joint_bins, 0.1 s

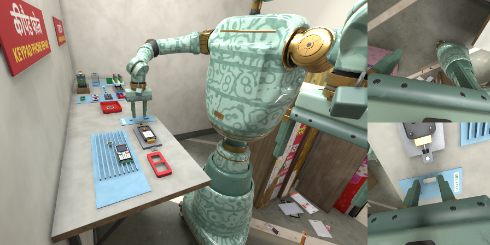R joints 83 51 -96 111 -132 93 -53, 428 -235 43, 0 0 -100, 100 -5 0, 38. L joints 22 96 -13 123 131 -108 66, 341 426 198, 0 0 -100, 0 -100 0, 110. Torso joints 347. Base. Camera 650 499 373, -49 -76 -43, -86 51 8

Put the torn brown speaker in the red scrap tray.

129 117 129 125 128 131 133 53 128 128 128 128 128 128 128 255 128 128 128 128
